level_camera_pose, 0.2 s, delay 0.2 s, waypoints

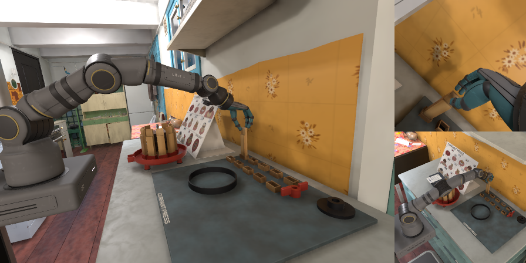R 168 144 718, 21 97 7, 92 -23 31, 18, tips 12 24 105, 18 55 105, 3 55 106. Base. Camera 282, -2 20 98, 100 8 0
R542536429521597507592477531018t500500500i500500500m500500500 B500500500

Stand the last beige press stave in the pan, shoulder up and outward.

R542539430521598507593478530018
